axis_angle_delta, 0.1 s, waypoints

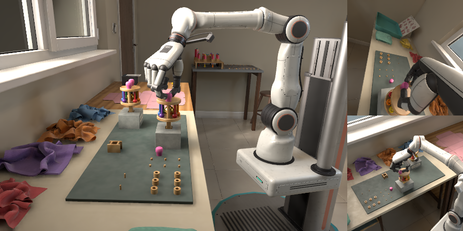R 553 57 190, 0 0 -100, 76 65 -1, 9, tips 24 44 155, 25 87 157, 9 62 105, -14 57 94, -30 56 84. Base. Camera 745 937 410, -23 -93 -30, -97 23 1

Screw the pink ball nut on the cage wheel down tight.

position: 0.0 0.0 -0.1; rotation: -0.01 0.00 -1.00 4.4; gripper: 1.0; thumb: 0.0 0.0 0.0; index: 0.0 -0.2 0.0; middle: 0.0 0.0 -0.1; ring: 0.0 0.0 0.0; little: 0.0 0.0 0.0
base: 0.0 0.0 0.0
